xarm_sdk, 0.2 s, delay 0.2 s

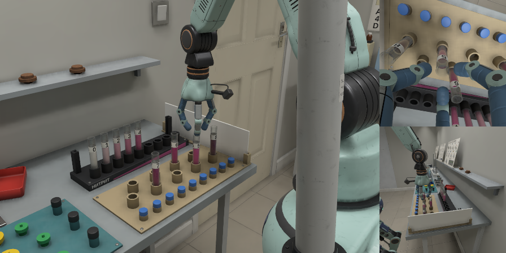R 384 -75 142, 0 1 -100, 25 97 0, 34, tips 0 -25 146, 22 12 147, -22 13 146. Base. Camera -225 615 546, 62 -67 -40, -73 -68 1
arm.set_servo_cartesian([384.4, -74.7, 142.5, 179.7, -0.1, 165.3])
arm.set_gripper_position(204)
arm.move_thumb(0.0, -25.1, 146.4)
arm.move_index(21.6, 12.5, 146.6)
arm.move_middle(-21.8, 12.6, 146.5)
base.move(0.0, 0.0, 0.0)

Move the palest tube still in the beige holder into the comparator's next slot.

arm.set_servo_cartesian([384.4, -75.0, 120.4, 179.9, -0.2, 165.3])
arm.set_gripper_position(148)
arm.move_thumb(0.0, -20.1, 146.4)
arm.move_index(17.6, 9.5, 146.6)
arm.move_middle(-17.8, 10.6, 146.5)
base.move(-0.1, -0.2, 0.0)
